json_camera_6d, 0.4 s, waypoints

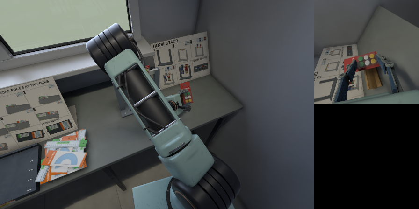R 169 -37 857, 56 -26 79, 23 96 15, 68. Base. Camera 732, 0 -64 -77
{"arm": {"position": [0.169, -0.037, 0.857], "rotation": [0.793, -0.099, -0.602, 0.232, 0.961, 0.147], "gripper": 0.068}, "base": [0.000, 0.000, 0.000]}

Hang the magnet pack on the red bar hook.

{"arm": {"position": [0.091, -0.026, 0.827], "rotation": [0.881, 0.165, -0.443, 0.122, 0.825, 0.551], "gripper": 0.065}, "base": [0.000, 0.000, 0.000]}
